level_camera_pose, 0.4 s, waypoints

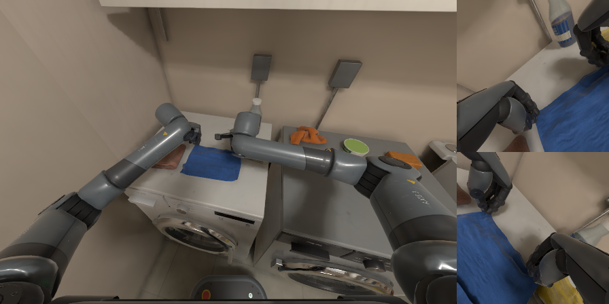R 28 473 477, 0 100 -3, -9 3 100, 0, tips 17 46 120, 24 53 124, 6 56 124, -13 51 121. L -150 475 518, -1 100 -4, -25 -4 -97, 0, tips 16 -48 120, 24 -55 124, 6 -54 124, -13 -51 121. Base. Head 0 46. Camera 1365, 0 72 70, 100 0 0
R507618369500600497491503600000t500500500i500500500m500500500r500500500 L462619379499600496475496403000t500500500i500500500m500500500r500500500 B500500500 E500500

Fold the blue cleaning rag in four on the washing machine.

Rt503516493i499489495m500493497r500499500 L463620379499600496475496403028t500524503i501485501m500484502r499485500
